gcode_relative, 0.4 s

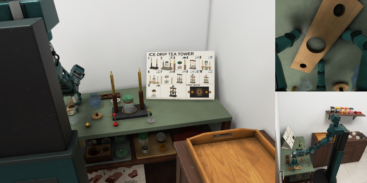R 592 61 15, 0 0 -100, -2 -100 0, 95, tips 0 -56 152, 48 28 152, -49 28 152. Base. Camera -653 -285 743, 88 -4 -47, -9 -99 -7

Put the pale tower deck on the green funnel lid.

G91 G1 X0.0 Y0.0 Z0.0 A0.0 B0.0 C0.0 S80.0
M100 (thumb) 0.0 6.8 0.0
M100 (index) -6.2 -3.6 0.0
M100 (middle) 5.4 -3.9 0.0
